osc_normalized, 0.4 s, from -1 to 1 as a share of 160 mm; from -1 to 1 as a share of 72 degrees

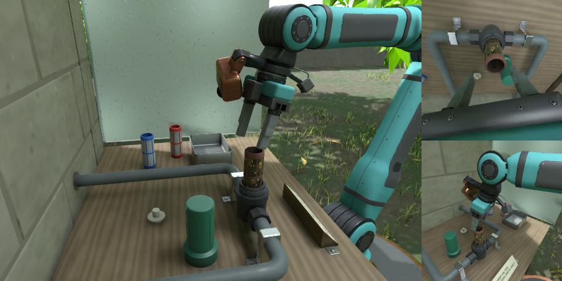R 435 30 228, 29 2 -96, -9 100 -1, 68. Camera 718 520 452, -33 -86 -38, -93 36 0

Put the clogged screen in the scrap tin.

[0.025, 0.033, -0.240, 0.001, 0.002, 0.006, -0.24]
